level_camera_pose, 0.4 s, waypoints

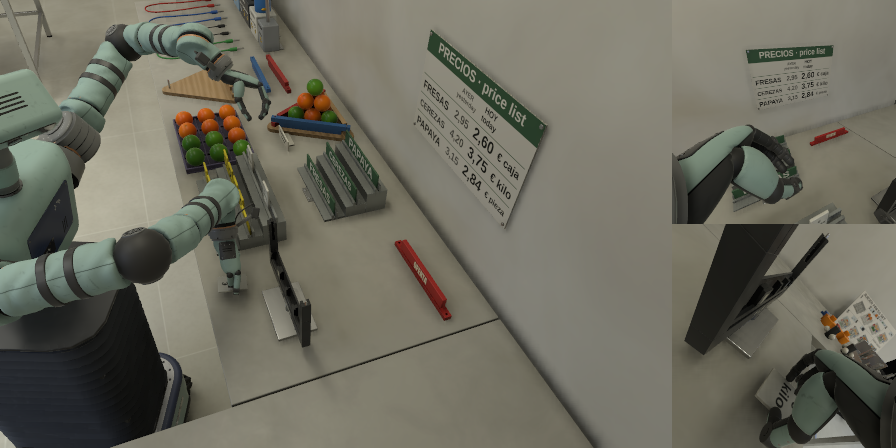R -189 899 710, 0 100 1, 21 1 -98, 25, tips 13 14 90, 13 65 91, 6 38 54. L -158 621 984, 23 77 -60, -93 0 -36, 16, tips 13 -25 104, 18 -54 105, 3 -54 105. Base. Camera 922, 3 70 71, 100 -5 0
R453725428500600501521501402025t500500500i500500500m500500500 L461655496523577440407500464016t500500500i500500500m500500500 B500500500

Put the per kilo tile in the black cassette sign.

R453685428500600501521501402010t500504499i500495499m500500501
